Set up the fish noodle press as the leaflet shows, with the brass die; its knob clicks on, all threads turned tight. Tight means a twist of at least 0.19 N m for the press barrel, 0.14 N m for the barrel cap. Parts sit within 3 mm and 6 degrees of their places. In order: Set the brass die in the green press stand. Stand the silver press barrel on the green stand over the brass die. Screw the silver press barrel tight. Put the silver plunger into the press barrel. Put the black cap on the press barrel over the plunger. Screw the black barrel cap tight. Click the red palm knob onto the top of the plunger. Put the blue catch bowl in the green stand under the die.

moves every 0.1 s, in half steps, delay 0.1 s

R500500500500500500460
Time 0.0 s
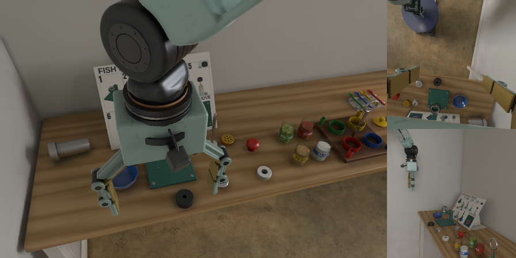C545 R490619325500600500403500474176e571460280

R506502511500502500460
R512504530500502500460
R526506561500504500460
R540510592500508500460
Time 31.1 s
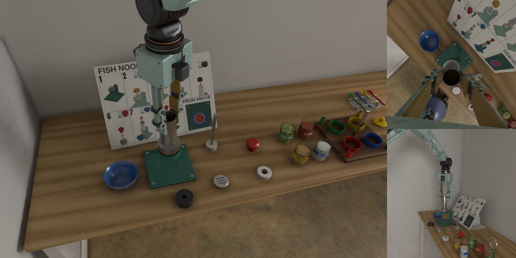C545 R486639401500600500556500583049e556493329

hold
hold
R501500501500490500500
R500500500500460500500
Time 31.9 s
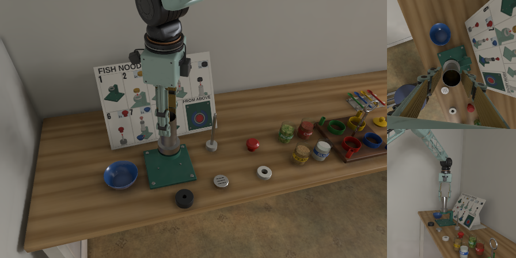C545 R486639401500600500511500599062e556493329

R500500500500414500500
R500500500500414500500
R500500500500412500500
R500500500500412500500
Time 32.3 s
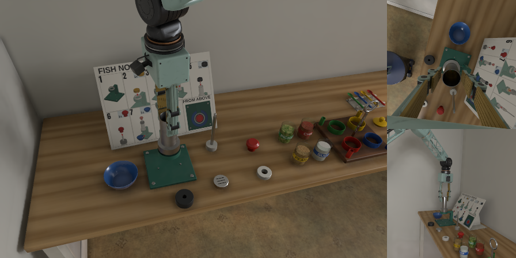C545 R486639401500600500451500587062e556493329

R500500500500414500500
R500500500500414500500
R500500500500414500500
R500500500500414500500
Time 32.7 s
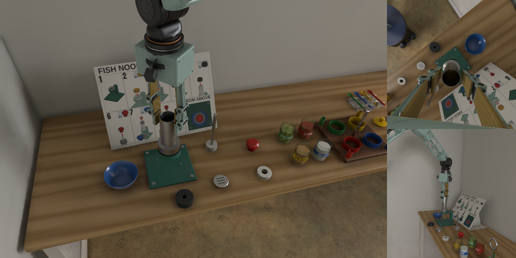C545 R486639401500600500409500542062e556493329

R500500500500414500500
R500500500500414500500
R500500500500414500500
R500500500500414500500
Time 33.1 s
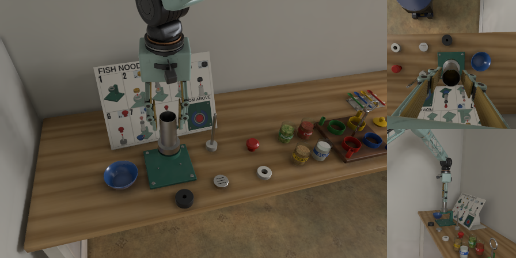C545 R486639401500600500402500482062e556493329

R500500500500414500500
R500500500500414500500
R500500500500414500500
R500500500500414500500
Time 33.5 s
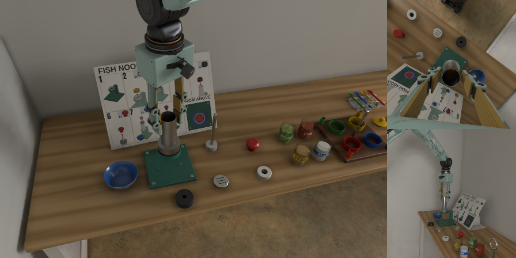C545 R486639401500600500431500428062e556493329

R500500500500414500500
R500500500500412500500
R500500500500416500474
R500500500500444500500
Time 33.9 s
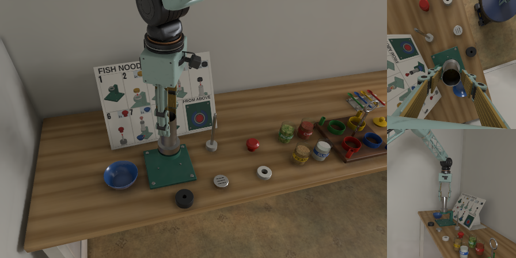C545 R486639401500600500486500401062e556493329

hold
hold
hold
hold
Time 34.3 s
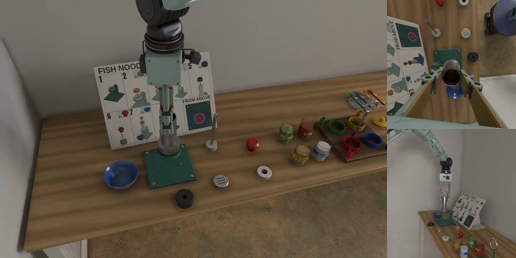C545 R486639401500600500503500400049e556493329

R500500500500504500500
R500500500500530500500
R500502500500564500500
R500502500500582500500
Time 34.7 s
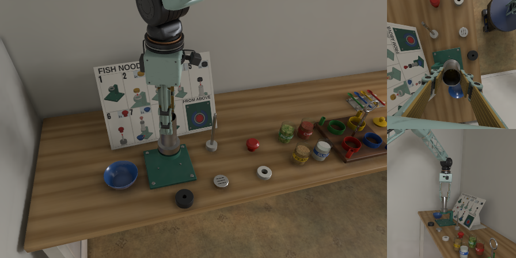C545 R486639401500600500489500401048e556493329

R501502499500586500500
R501500499500584500500
R500502497500584500500
R500502497500586500500
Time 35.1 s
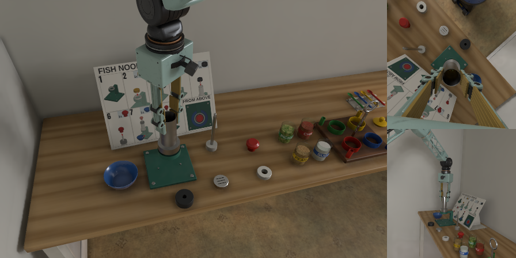C545 R486639401500600500434500425048e556493329

R500500497499586499500
R500500497499586499500
R500500497499586499500
R500500497500586500500
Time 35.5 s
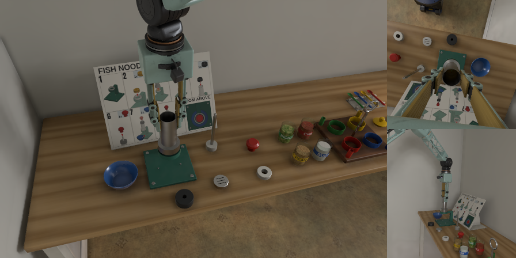C545 R486639402500600500403500478048e556493329

R499500499500584500500
R499500499500584500500
R499500499500586500500
R497500497500586500500
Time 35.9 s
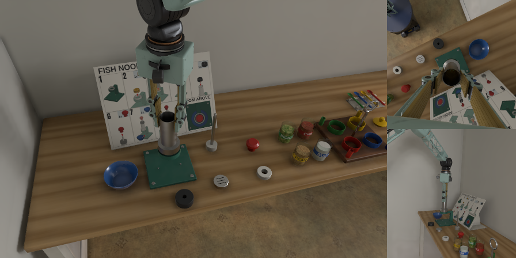C545 R486639402500600500407500537048e556493329

R497500497500586500500
R497500497499584501500
R499500499499584501500
R499500499499584501500
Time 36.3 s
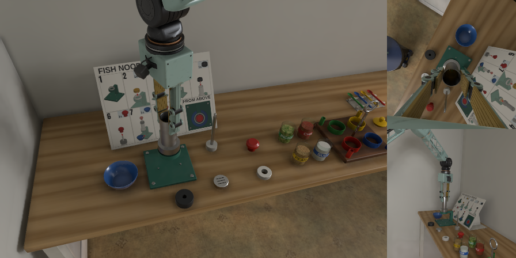C545 R486639401500600500446500584048e556493329

R496500499499586501500
R496500499499586501500
R496500499499586501500
R497500500499582501500
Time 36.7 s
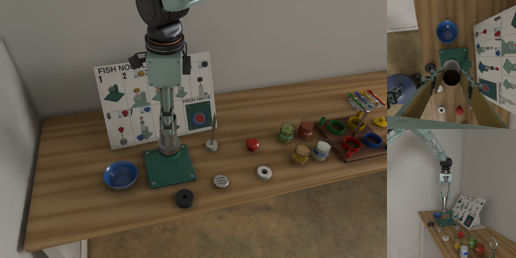C545 R486639401500600500496500600048e556493329

R497500500499556501500
hold
hold
hold
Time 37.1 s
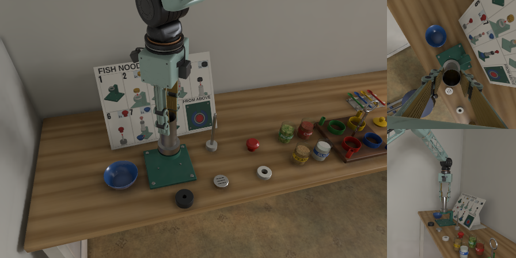C545 R486639401500600500533500594048e556494329

R499500499500504500521
hold
hold
hold
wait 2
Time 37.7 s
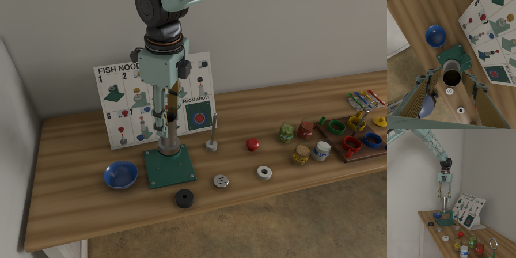C545 R486639401500600500535500594070e556494329

R500492500
R500472500
R504448504500490500474
R513428510500470500500
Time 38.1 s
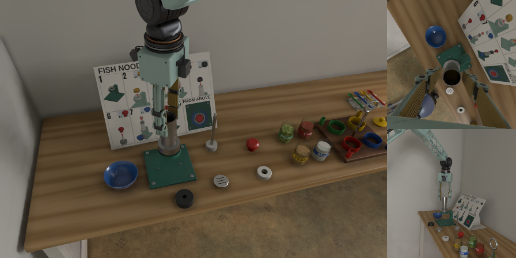C545 R486637401500600500535500594070e556493328

R531434523500452500500
R555458539500438500500
R570488552499430499500
R574508556499426499500
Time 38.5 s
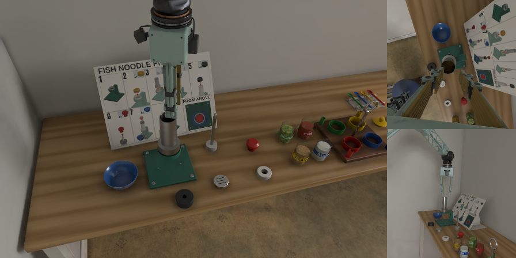C545 R492625405500600501506499600043e563487327

R573518552499426499500
R572528550500424500500
R569534550500424500500
R569540550501424499500
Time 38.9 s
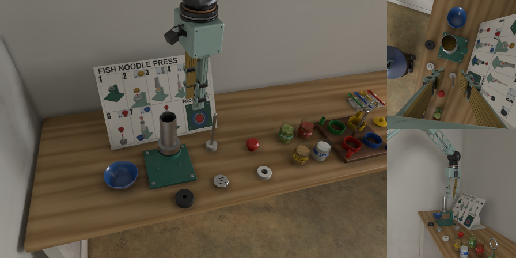C545 R506628416499600499454500589044e570488334

R565550549501430499500
R558558542501438499500
R544558530501452499500
R525544517503470500500
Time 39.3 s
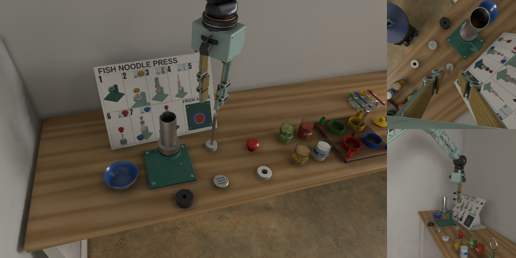C545 R518636425499600499420500560044e575492342

R510528507504484499500
R501512501
R499502499501500499500
R500498500
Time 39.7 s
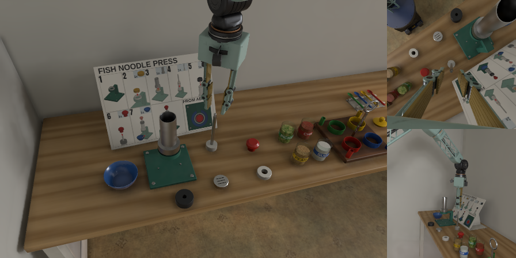C545 R523644429500600500409500542044e576495345

hold
R500506500
R500520500
R500538500
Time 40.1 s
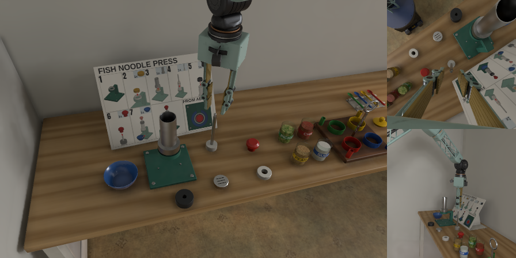C545 R523645428500600500410500543044e575495345

R500556500
R501562499
R503564500
R503550500
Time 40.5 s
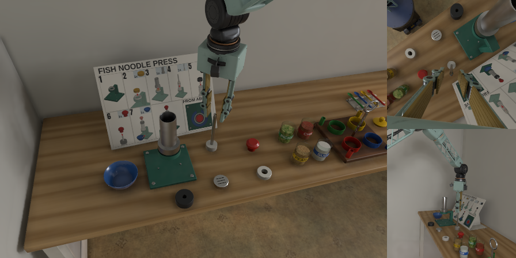C545 R523653428500600500410500543044e573499349

R500534500
R500518500
R500506500
hold
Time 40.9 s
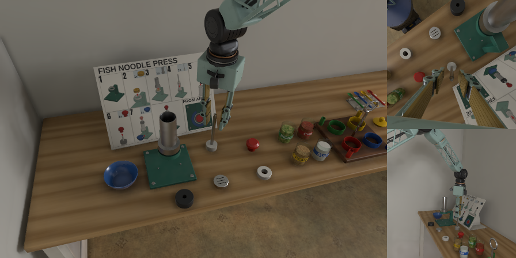C545 R523663428500600500410500543044e572503351

hold
R500500500500500500460
R500500500500500500460
R500500500500500500460
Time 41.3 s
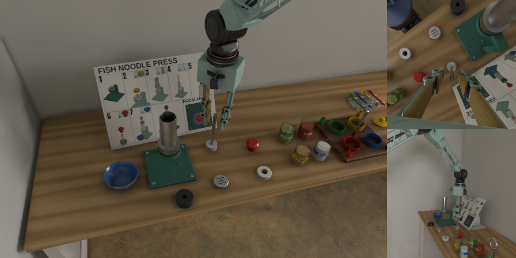C545 R523663428500600500410500543041e572503351

R500500500500500500465
hold
hold
hold
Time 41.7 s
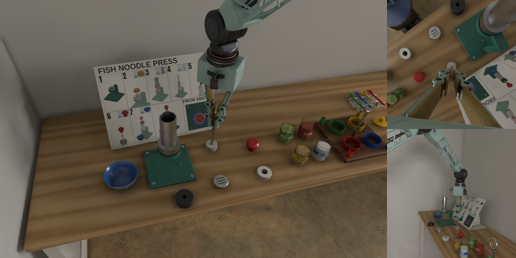C545 R523663428500600500410500543011e572503351

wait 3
R500482500500494500500
R500458500500488500500
R496420499500472500500
R493394496500458500500
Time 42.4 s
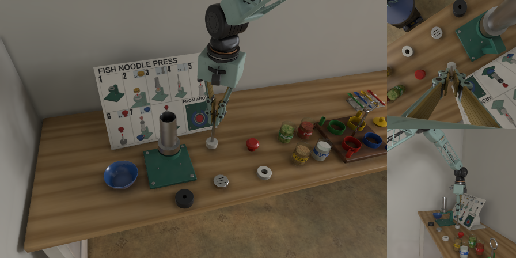C545 R523657428500600500407500537010e573501350

R489376491499444499500
R485370487499434499500
R476376484499426499500
R468376479499422499500
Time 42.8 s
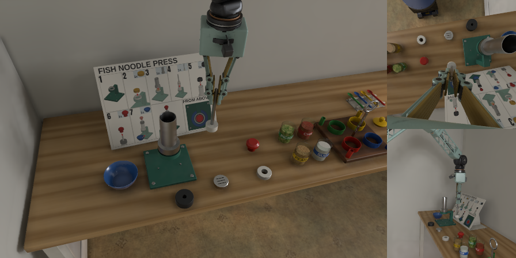C545 R521632427500600501400500496010e576490341

R458382471499420499500
R451386464499420499500
R438398457499420501500
R427408448497422500500
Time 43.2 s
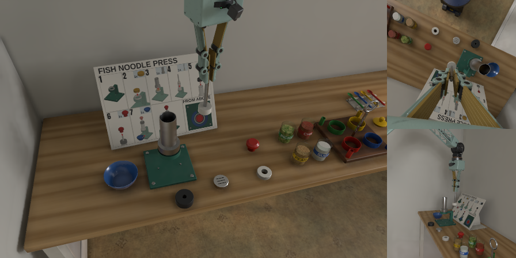C545 R512608420500600501418501443010e577482332

R414428441497428500500
R409446436499436499500
R414474438500448500500
R425494447499462501500
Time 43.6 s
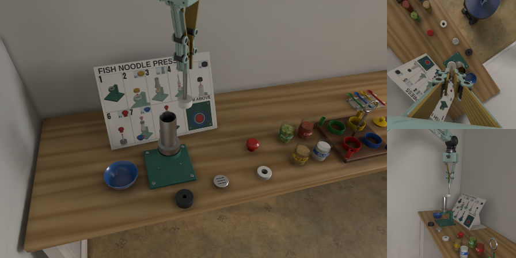C545 R495594408501600500455501411010e571479323

R449512466497476503500
R470516481497486503500
R490512493
hold
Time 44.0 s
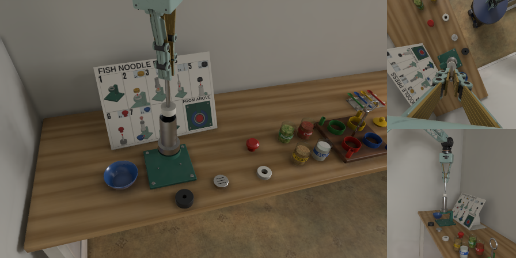C545 R486596402501600500470500405010e565481320

hold
R500500500
hold
R499510501
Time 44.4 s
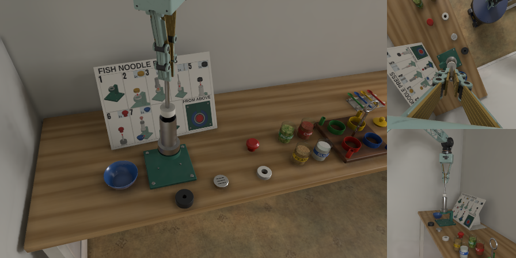C545 R486596402500600500470500405010e565481320

R499518501
R499528501
R499534499
R499556499
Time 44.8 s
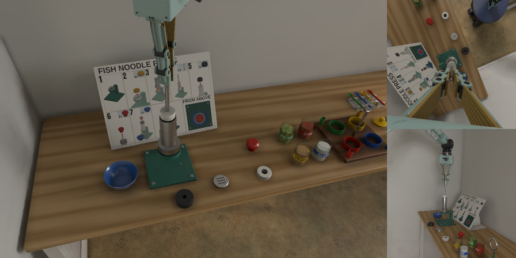C545 R486600402500600500470500405010e564482321

R500580500
R500596500
R500594500
R501578499
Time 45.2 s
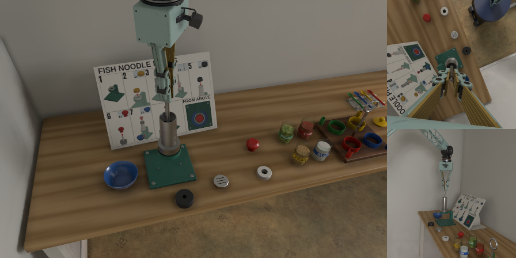C545 R486613402501600499470500405010e562485323

R500558500
R500536500
R500522500
R500514500
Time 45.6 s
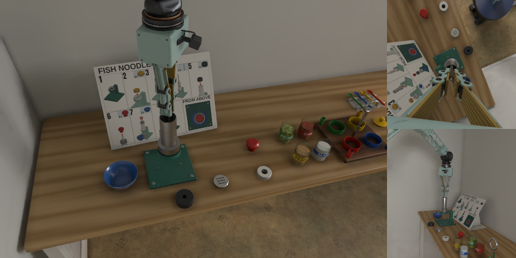C545 R486626402500600500470500405010e559489326

hold
hold
R500502500500500500525
hold
hold
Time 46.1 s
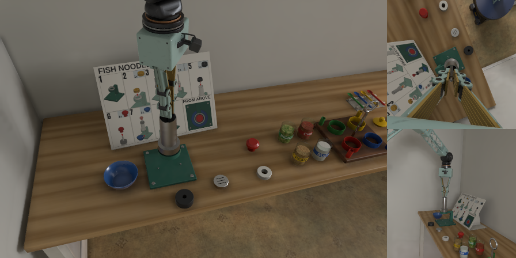C545 R486627402500600500470500405010e559489326

hold
hold
hold
R500496500
R500480500
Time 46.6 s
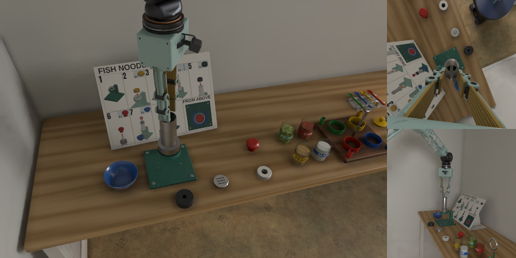C545 R486628402500600500470500405036e559489326

R500458500500498500540
R503428494500490500540
R509408483500478500540
R520412452500468500540
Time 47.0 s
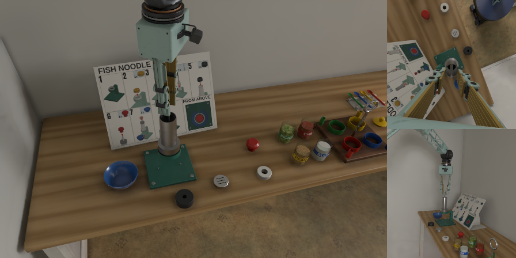C545 R486620401500600500472500404036e561487324

R533438423500460500535
R542494406499454499500
R542542408499450499500
R532592427497444497500
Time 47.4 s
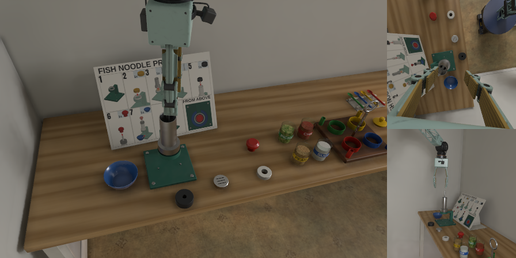C545 R492607388499600501499501400082e569474312

R525612445497440497500
R517624463497440497500
R512630472499440499500
R507630479499442499500
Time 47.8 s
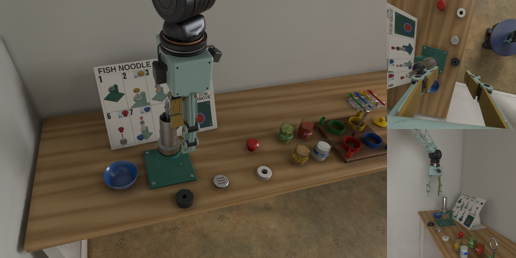C545 R497629376500600501540501408082e567474310

R507632485499444501500
R504630490499448501500
R506628492501452501500
R501612496501462501500
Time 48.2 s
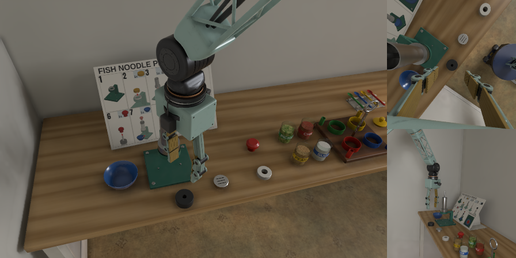C545 R499656372501600499573499431082e557485318

R501592496501472501500
R500564500501482501500
R501540499501490501500
R500516500
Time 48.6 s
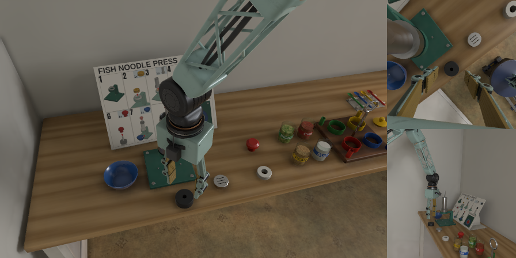C545 R499676372501600500586499449082e550496325

hold
R500500500
hold
R500504500
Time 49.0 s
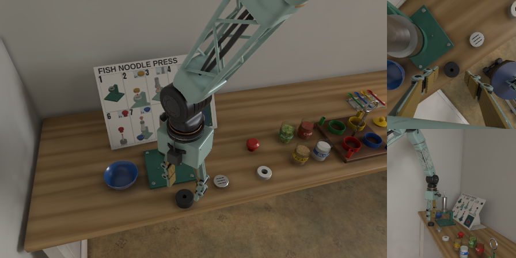C545 R499678372500600500587500451082e549497325

R500518500
R500534500
R500552500
R501558499
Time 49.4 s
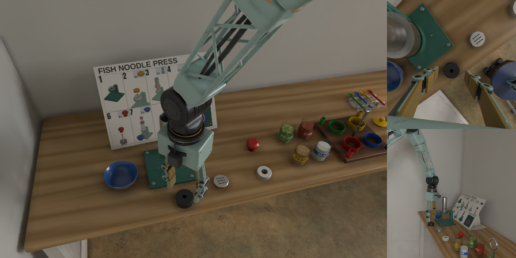C545 R499681372500600500587500451082e548499327

R501550499
R501532501
R500512500
hold
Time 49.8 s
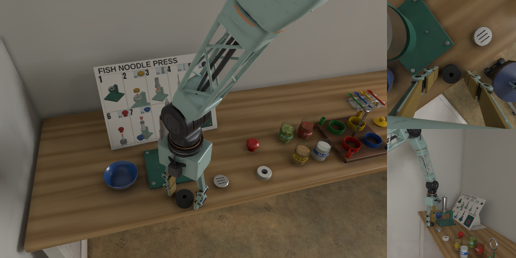C545 R499691372500600500587500451082e544505330

hold
R500500500500500500463
hold
hold
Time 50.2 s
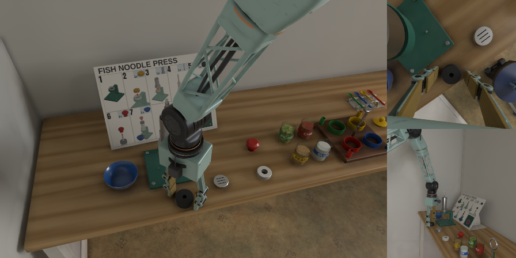C545 R499691372500600500587500451082e544506330

hold
hold
hold
hold
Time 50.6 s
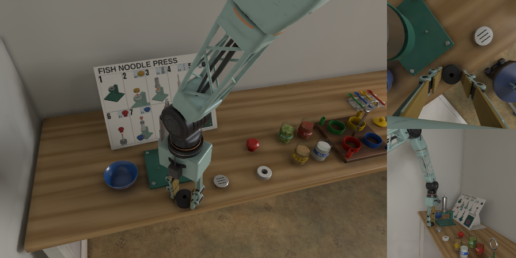C545 R499692372500600500587500451058e544506330

hold
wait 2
R500482500500496500500
R500460500500492500500
R501424501500486500500
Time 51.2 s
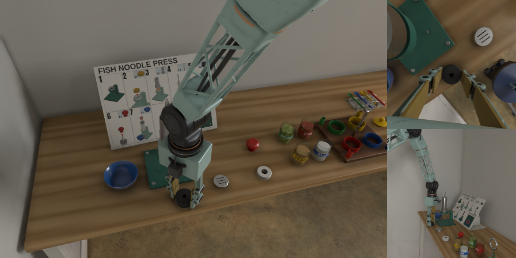C545 R499690372500600500588500452058e544505330

R500400503500478500500
R499380504499470499500
R497376506499466499500
R496376510497462497500
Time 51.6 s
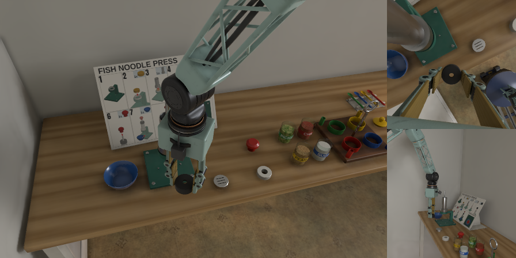C545 R499669372499600501595501468058e552493323

R494376511499460499500
R491374517499456499500
R491376520499456499500
R488378525499456499500
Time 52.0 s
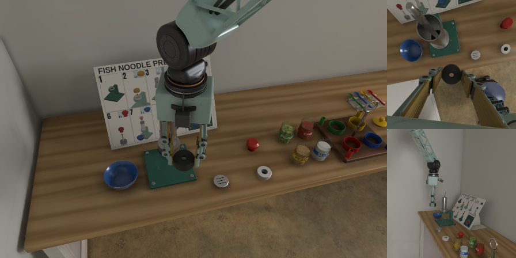C545 R498643375499600501600501497058e561480315

R486380531499456499500
R481382541499456499500
R477390551499458499500
R470406569500462500500
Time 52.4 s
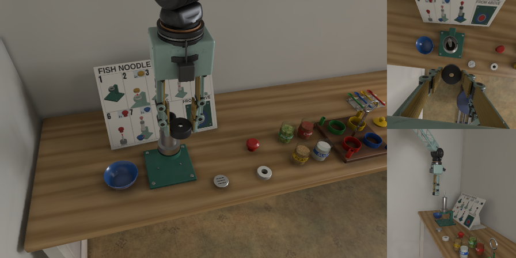C545 R496621380500600500597500524058e568474311

R464426580500466500500
R464464583500474500500
R467502572501480501500
R477522551503488503500
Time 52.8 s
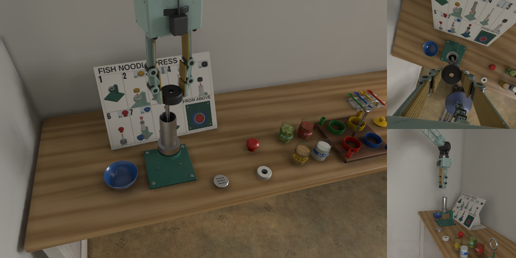C545 R488606396501600498588500548058e566479317

R488524528504494501500
R496516510504498501500
hold
hold
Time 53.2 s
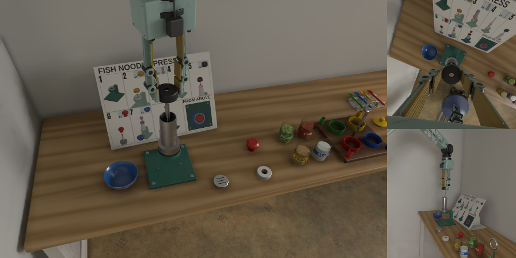C545 R486610401500600500586500552058e563484322

hold
R499514501
R497528503
R497540503
